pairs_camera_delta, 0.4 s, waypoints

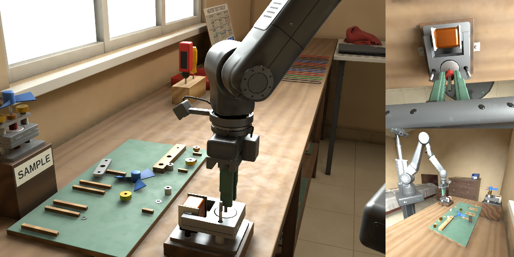R 61 116 722, 0 94 35, 34 -33 88, 14. Base. Camera 466, 0 -94 -35

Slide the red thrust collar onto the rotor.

position x=-1 y=+16 z=+6 rotation rx=-0.1 ry=-0.1 rz=+0.2 grip=+15 | base forward=+0 left=+0 turn_left=+0.0
